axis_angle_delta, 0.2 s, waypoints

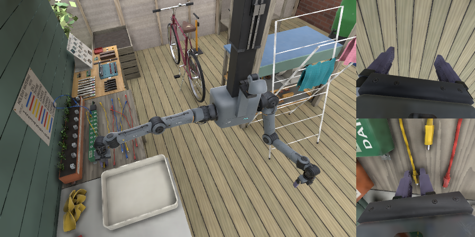R 180 -977 817, 9 -23 -97, -15 96 -24, 22. L 494 391 442, 0 0 -100, 0 100 0, 94. Base. Camera 975 -534 1976, -67 8 -74, 21 97 -9

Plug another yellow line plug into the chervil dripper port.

right position: 0.0 0.0 -0.3; rotation: -0.82 -0.50 0.28 0.2; gripper: 0.0
left position: 0.0 0.1 0.1
base: 0.0 0.0 0.0
